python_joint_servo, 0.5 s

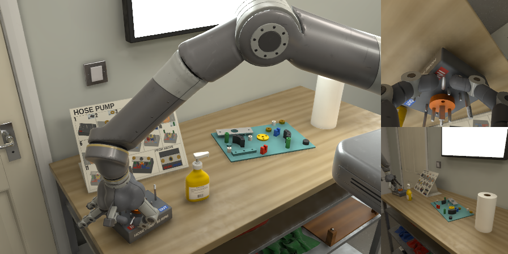R joints -70 63 -12 74 -19 54 1, 418 547 878, 19 -15 -97, 61 79 0, 14, tips 0 -20 158, 30 124 158, 0 17 160, -30 123 159. Torso joints 876. Base. Camera -308 716 1535, 80 -38 -46, -44 -90 -1
arm.servo_j([-1.215, 1.106, -0.201, 1.284, -0.337, 0.945, 0.019])
arm.gripper.move(0.014)
arm.move_thumb(0.000, -0.020, 0.158)
arm.move_index(0.030, 0.124, 0.158)
arm.move_middle(0.000, 0.017, 0.160)
arm.move_ring(-0.030, 0.123, 0.159)
torso.move(0.876)
base.move(0.000, 0.000, 0.000)

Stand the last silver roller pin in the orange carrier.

arm.servo_j([-1.214, 1.110, -0.201, 1.279, -0.337, 0.946, 0.019])
arm.gripper.move(0.000)
arm.move_thumb(0.000, -0.013, 0.158)
arm.move_index(0.030, 0.125, 0.157)
arm.move_middle(0.000, 0.009, 0.160)
arm.move_ring(-0.030, 0.125, 0.157)
